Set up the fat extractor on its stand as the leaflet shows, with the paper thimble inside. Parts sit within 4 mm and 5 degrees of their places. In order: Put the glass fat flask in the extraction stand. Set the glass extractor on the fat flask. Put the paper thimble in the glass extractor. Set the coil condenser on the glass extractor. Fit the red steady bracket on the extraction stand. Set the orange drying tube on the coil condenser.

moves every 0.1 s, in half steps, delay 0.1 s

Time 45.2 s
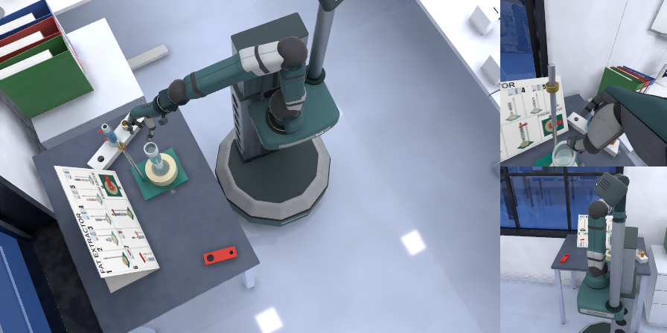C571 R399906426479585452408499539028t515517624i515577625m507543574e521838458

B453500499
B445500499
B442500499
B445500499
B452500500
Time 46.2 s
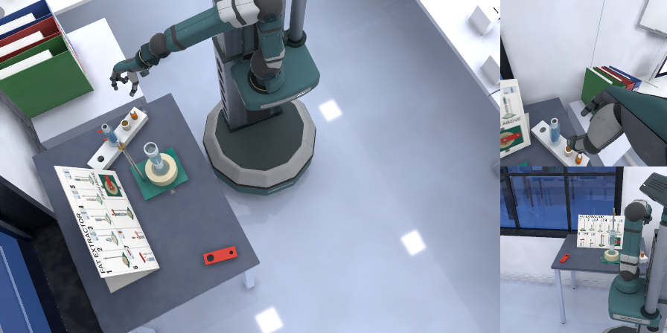C571 R385906461479585452408499539028t515517624i515577625m507543574e506838495

hold
R498504502 B500500500
R494526500498502500500
R488552503498504500500
R482576505496504502500
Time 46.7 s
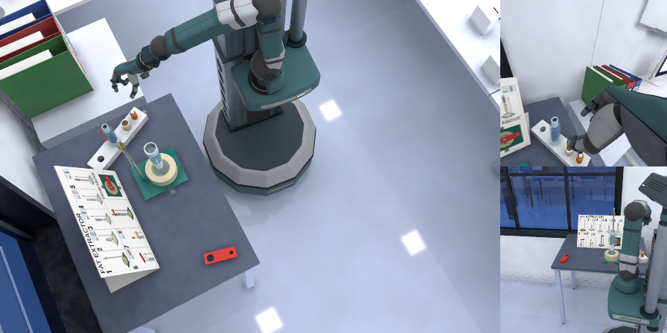C571 R383912461479585452408500540028t515517624i515577625m507543574e503838494

R480590507496506502500
R478596507494506502500
R478598507494506502500
R478600507494506502500
R478600505494506504500
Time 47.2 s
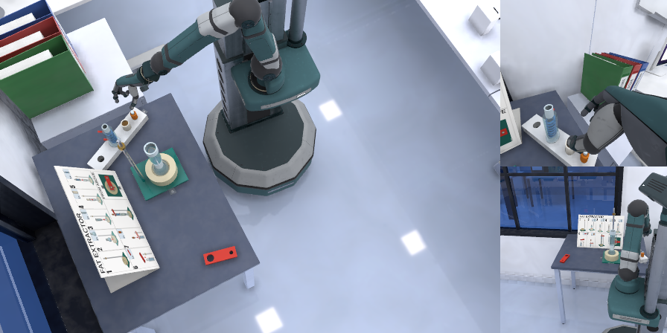C571 R377938462474582449411500545028t515517624i515577625m507543574e485841491

R478600503494506504500
R480598501494506504500
R482588495496502502500
R483576487496500502500
R487558485
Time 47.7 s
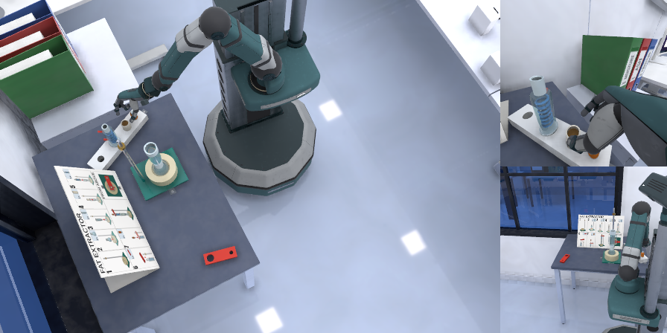C571 R372963461471579446412500548028t515517624i515577625m507543574e463851487

R493540486500498500500
R498520492
hold
hold
hold
R500498502t500505500i500495500
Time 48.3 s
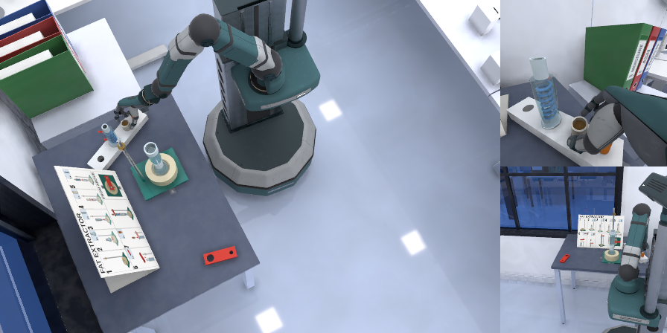C571 R371968459471579446412500547028t515517624i515577625m507543574e458854485

R500496502
Ri500495500
Rt500504500i500495500
Ri500495500
Rt500503500i500495500
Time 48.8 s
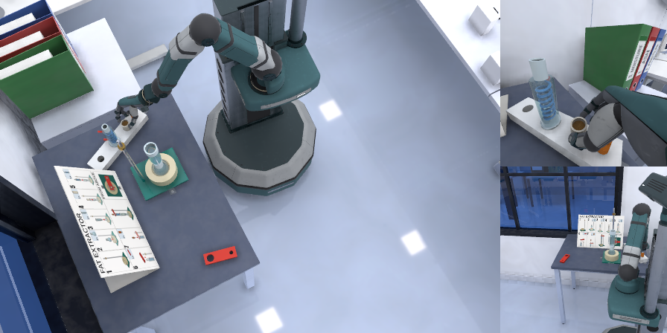C571 R371968459471579446412500547018t516523624i516569625m507543574e458854486

Rt500503500i500495500
Rt500499500i500499500
Rt500503500i500496499
Rt500508499i501492498m500500497
Rt501511498i501491497
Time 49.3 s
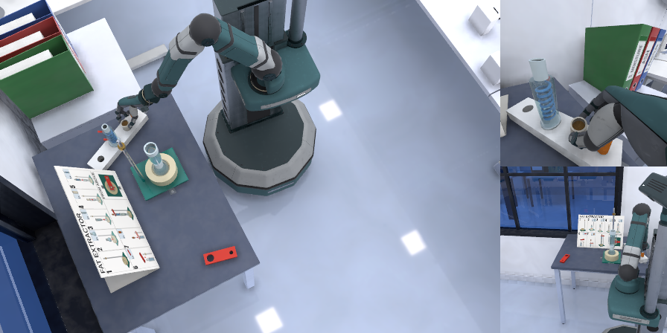C571 R371968459471579446412500547016t515524624i515566625m507543573e458854486

Rm500500497
R500496500t500511498i501490498m500500497
R500472500i501490498m500500497
R502446498m500500497
R512426489500498500500m500500497
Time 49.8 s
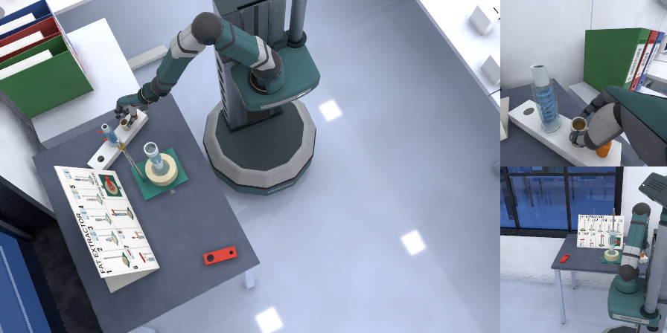C571 R371962459471579446412500547014t515525624i515566625m507544568e463851486

R519416477500494500500
R528414465500492500500m500500497
R536418454500488500500
R540420448500488500500
R540420446500488500500m500501498
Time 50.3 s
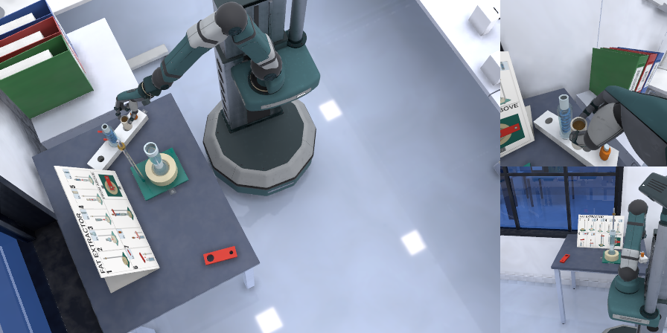C571 R379939450475579443408499540014t515525624i515566625m507544564e483842488

R540420448500486498500
R538420446500486500500
R538418446500486500500
R538418448500486498500
R536418448500488498500
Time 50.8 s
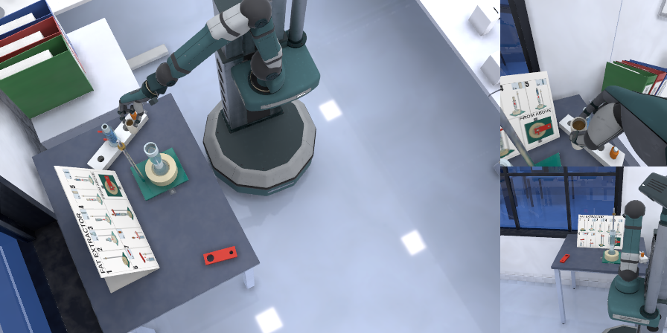C571 R389917436483579441404500528015t515525624i515566625m507545563e500838492

R536418446498486500500
R539422442500484500500
R545430440500484500500
R549454438498484500500
R551480440498484500500
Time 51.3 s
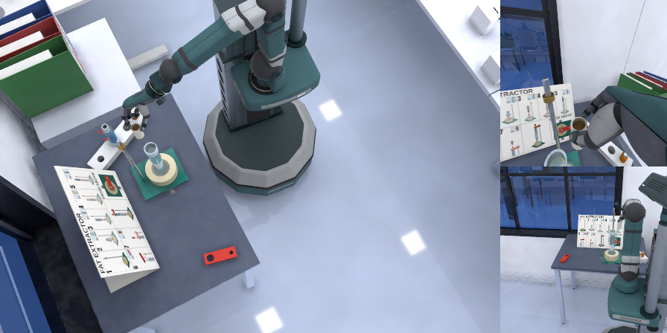C571 R401898422491579439401500515015t515525624i515566625m507545563e508838496

R540506454500486500500
R523524473
R509520486
R506508494500498498500
hold
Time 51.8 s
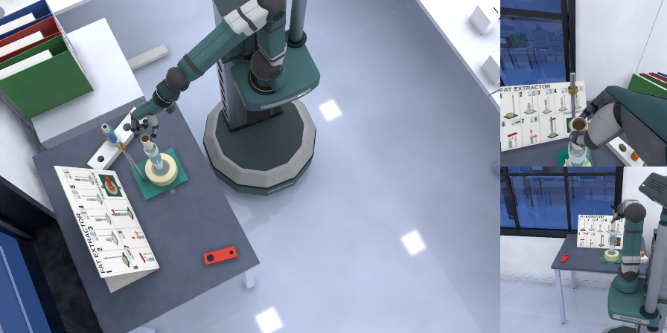C571 R407901415495579439400500508015t515525624i515566625m507545563e508838496

hold
R500506498
R500512498498500502500
R500514498
R500512498
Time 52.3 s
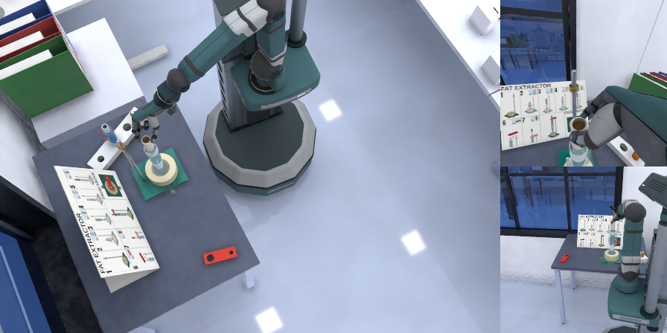C571 R407903415495578438400499508015t515525624i515566625m507545563e508838496

R500514500
R500516500
R500518500
R500522500
R500526500
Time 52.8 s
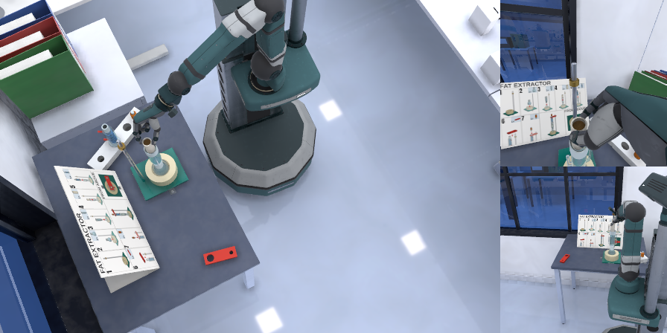C571 R407908415495578438400499508015t515525624i515566625m507545563e506838495

R500528500
R500528500
R500528500
R500526500
R498522500
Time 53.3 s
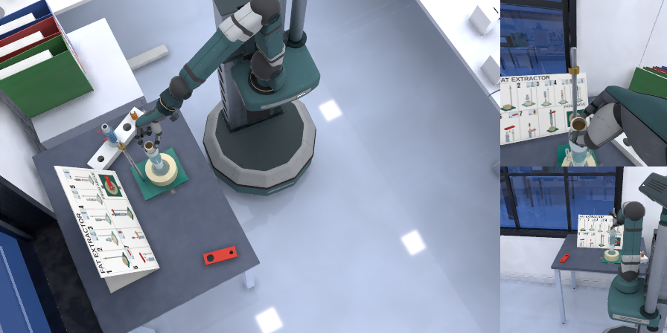C571 R407915414495578438400499508015t515525624i515566625m507545563e504838493

R500514500
hold
hold
hold
Rt501505499i501495499
R500498500t500499500i500499500
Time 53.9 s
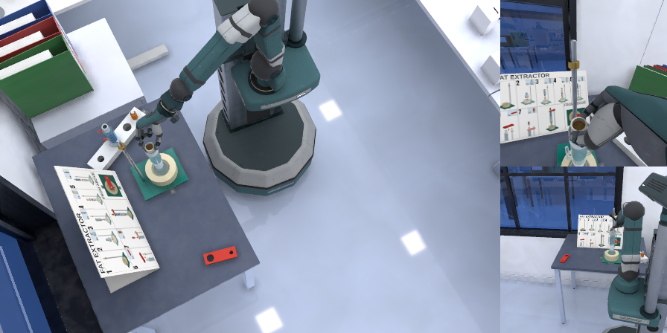C571 R407917414495578438400499508015t515525624i515566625m507545563e503838493

Rt500498500i500502500
Rt500496500i500504500
Rt500493500i500510500m500499503
Rm500499506
Rt500497500i500505500m499500507
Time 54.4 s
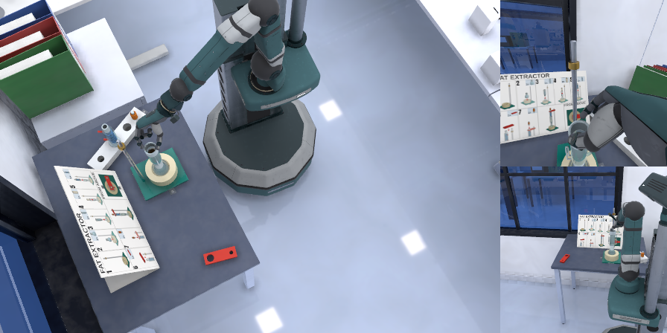C571 R407917414495578438400499508027t515517625i515576626m507543567e503838493

Rm499500506
Rt500501500m500500505
Rm500500504
R498496502502500500500t500501500i500499500
R498484508506496502500t500507499i500493499
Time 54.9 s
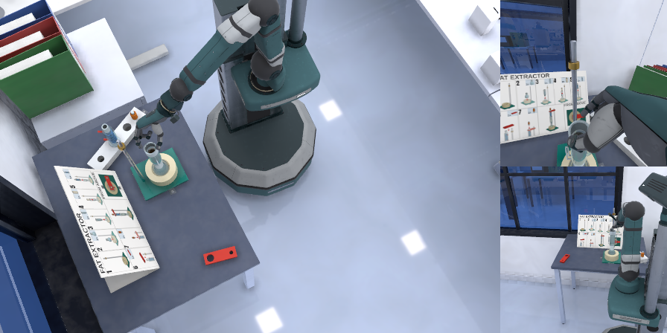C571 R406916415495579439400499507026t515518625i515575626m506544574e503838493

R495472514510494506500t500503500i500497500
R485470519516490509500t501509499i501491499m500500499
R475474521523486513500t500499500i500501500m500500501
R467480524527484513500m500500501
R465486526529482513500
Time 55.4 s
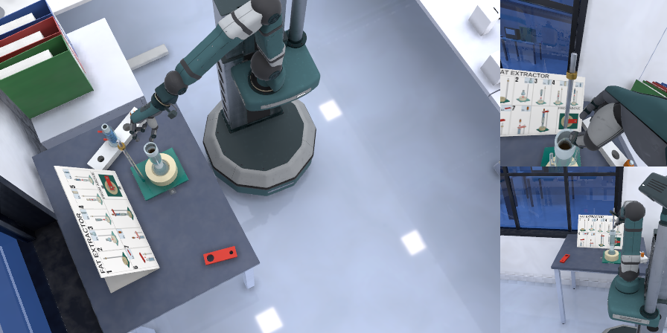C571 R402910420493588452401490496020t515522624i515571625m506544574e504838493

R461494526527482513500
R459498524527482513500
R459504522527482513500
R459508522527482513500
R461514520527480513500
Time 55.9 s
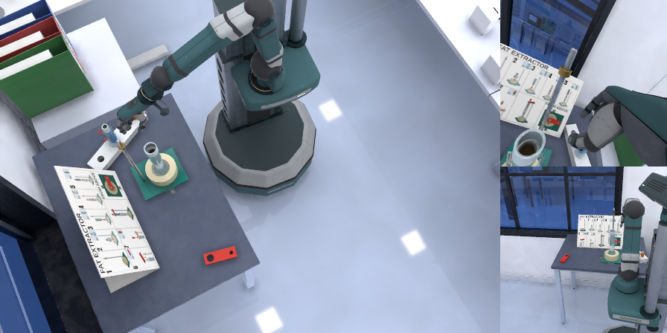C571 R391910427489596475405482475022t515521624i515573625m506544574e497839490

R461518518527480513500
R463522516525480511500
R465526516525480511500
R465526516525480511500
R465526514525480511500
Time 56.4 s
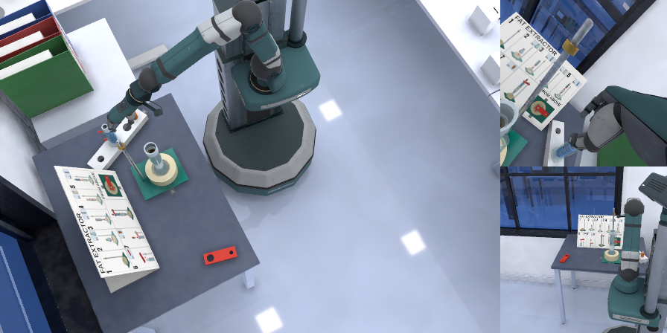C571 R380917432481598496414482453022t515521624i515573625m506544574e489840487

R465528512525478511500
R467532514525478511500
R467530514525478511500
R467530514525478511500
R469532515525478511500
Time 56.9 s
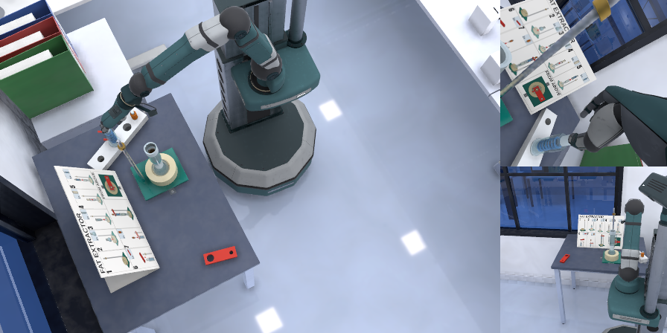C571 R371925436470594515428488432022t515521624i515573625m506544574e479843483

R469534515525478511500
R473536513525478511500
R475540513523480511500
R479544513518484509500
R482546511514488505500
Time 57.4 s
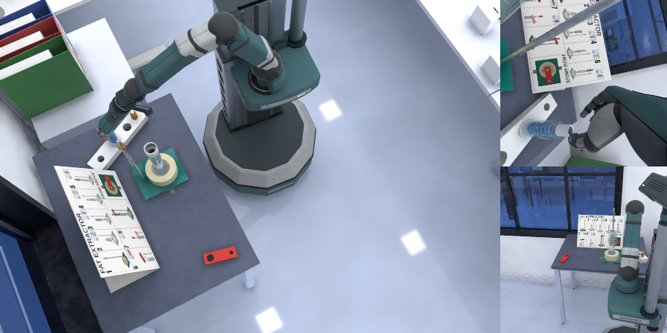C571 R363935440458586527443498418022t515521624i515573625m506544574e471847481

R486542509
R488536509502500502500
R494522506
hold
hold
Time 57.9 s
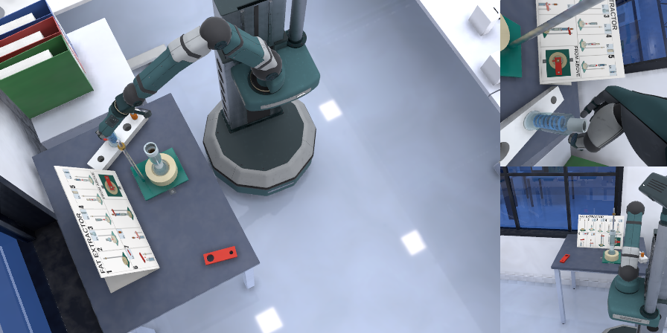C571 R360943442456585530445500417022t515521624i515573625m506544574e467850480

hold
R500498498t500505500i500496500
hold
Ri500496500
Rt500504500i500496500
Ri500496500
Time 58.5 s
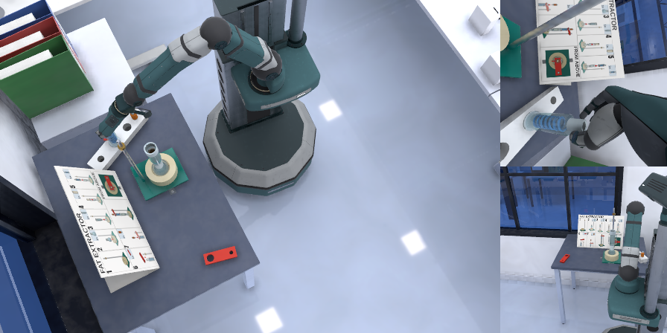C571 R360942442456585529445500417015t515526624i516568625m506544574e467850480

Rt500503500i500496500
Rt500504500i500496500
Rt500504500i500496500
Rt500499500i500495500
Rt500502499i500497499m500500499
Rt500505498i500496498m500500497
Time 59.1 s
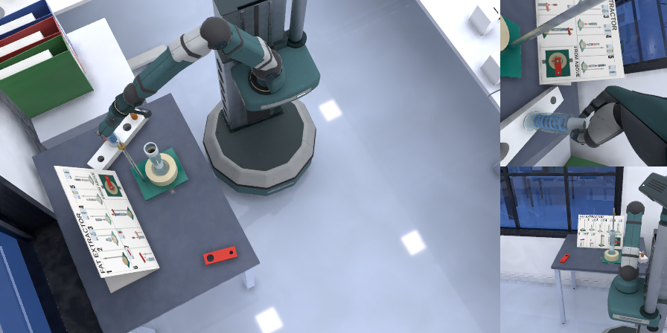C571 R360942442456585529445500417011t515527624i515563626m506544574e467850480

hold
Rt500507499i500496499m500500497
Ri501495499m500500497
R500498500498504496500m500500497
R498498500493512488500m500500497
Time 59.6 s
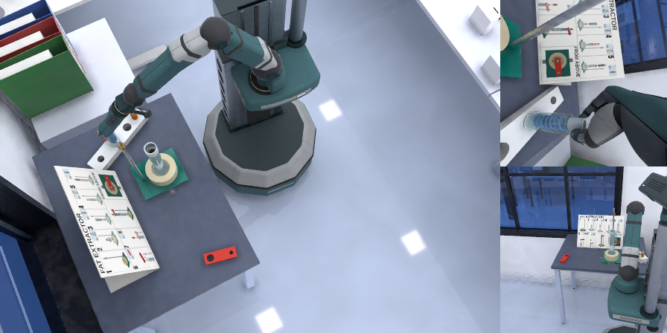C571 R360942442458586529443500418009t515530624i516563625m506544569e467850480

R496498500487518485500
R496498502485522483500
R496498502483526481500
R496498502483528481500
R496498502483528483500t501505499m500500499
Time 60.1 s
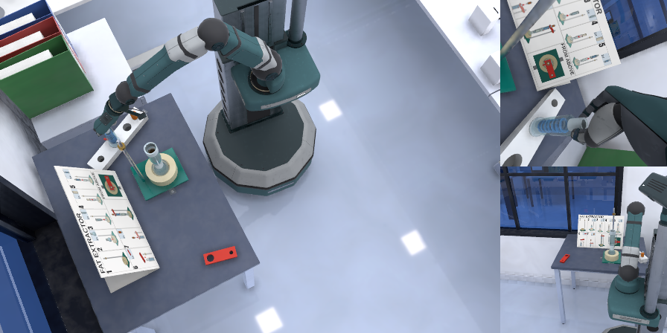C571 R360942442478595523427500431009t515530624i516563625m506544568e464851479

R496498502481528487500
R496498502481528487500
R496498502481530487500
R496498504481530489500
R498498504482530491500
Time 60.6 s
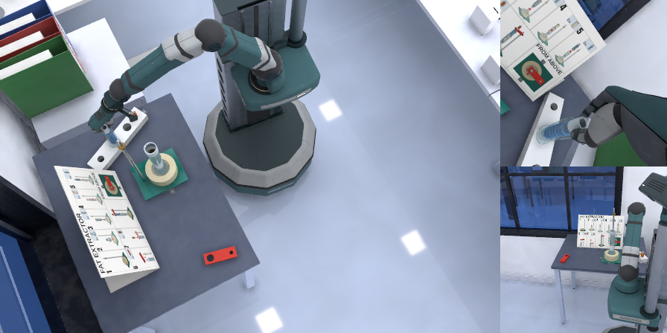C571 R360942442495599510411500454009t515530624i516563625m506544567e462852480

R498500504482530493500
R498500504480530493500
R500500504480530495500
R500500504480530495500
R500500504480530497500
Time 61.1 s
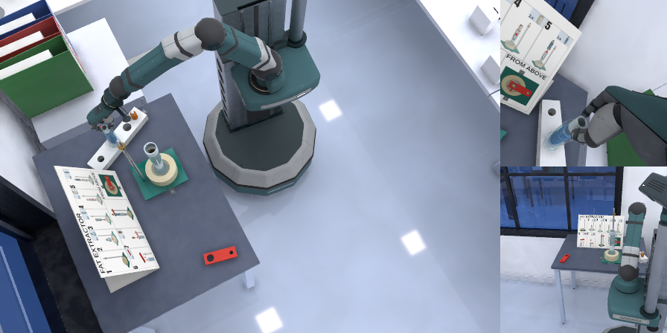C571 R360942442502600491402500481009t515530624i516563625m506544567e462852481

R500500506478530497500
R500500506478528499500
R500500504478528501500
R502502506476528501500
R502502506476528501500
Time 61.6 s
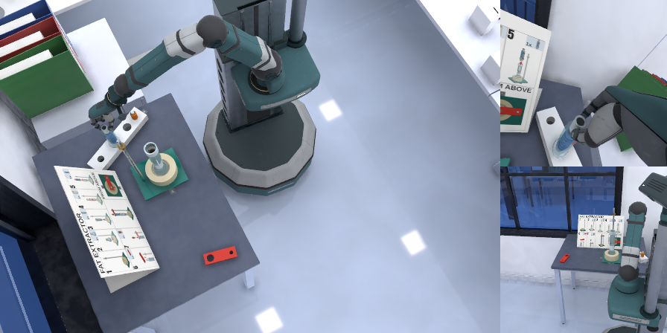C571 R360942443497595469400500509009t515530624i516563625m506544567e464850482

R502500506476526503500
R502502504474526505500
R504502504474524507500
R504502504476522507500
R502502504478518507500
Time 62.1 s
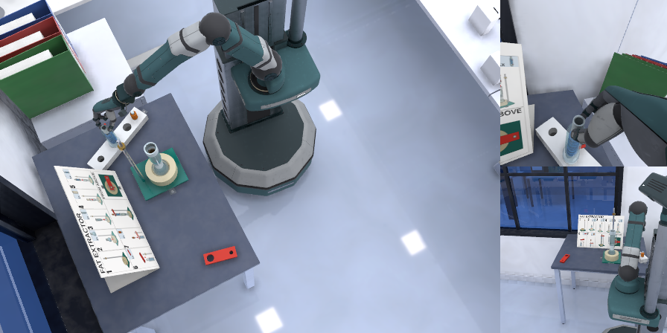C571 R360942443483585450405500532009t515530624i516563625m506544567e467849483

R502502502484512507500
R502500502490506504500
hold
hold
R500474500500500500500
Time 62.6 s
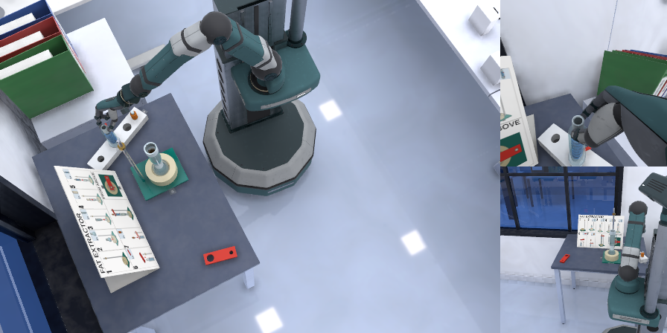C571 R360942443477580444408500538009t515530624i516563625m506544567e467849484

R500448500t502510498i501492498
R502440500t503515496i502486496m500500499
R504446498t503516495i502485495m500501498
R516446491500498500500i502484495m500500497
R529440485500496500500m500501497
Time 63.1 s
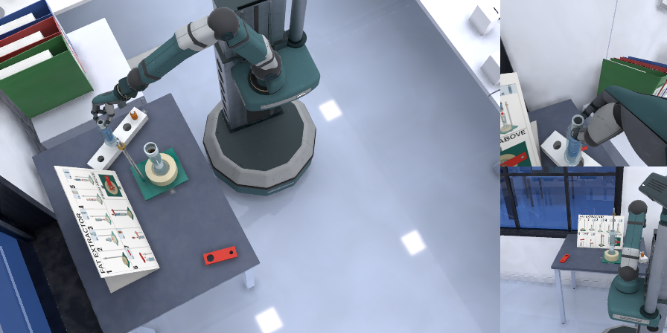C571 R361928443477580444407500538007t516531624i515563625m506545565e475845486

R543430478500494498500t501515495
R551422474500492498500
R555418469500492500500
R555418469500490500500
R553416470500490498500
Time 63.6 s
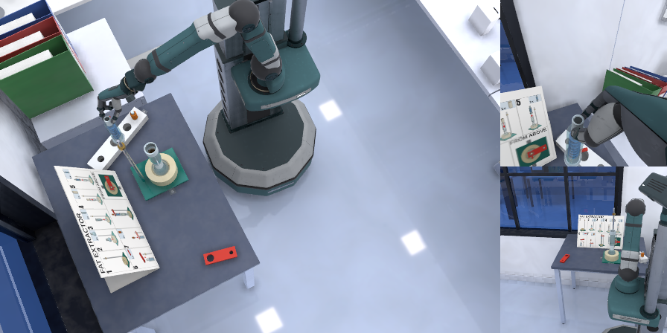C571 R376905435482580443405500530008t516531624i515563625m507545563e491840489

R553414468500490498500
R551414468500490498500
R549412470500490498500
R549412468498490498500
R551416468498490500500
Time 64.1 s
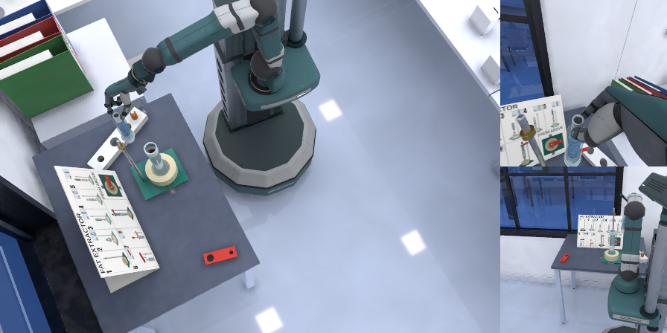C571 R389883428487580441403501523008t516531624i515563625m507545563e504838494

R551424468500488500500
R551436468500488498500
R549456468500490498500
R549476468500490498500
R543496474500490500500
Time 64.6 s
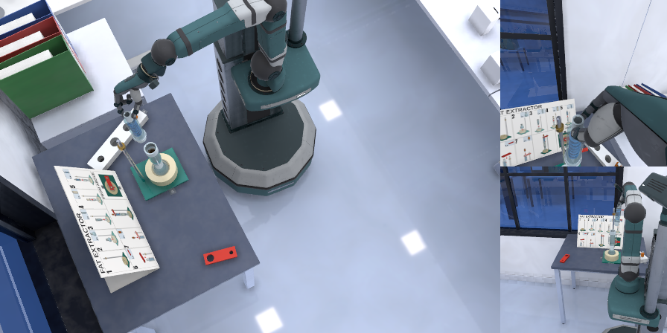C571 R402869421493580440401502513008t516531624i515563625m507545563e510838497

R533508480500492500500
R519516487
R510520492
R504520496
R502520498
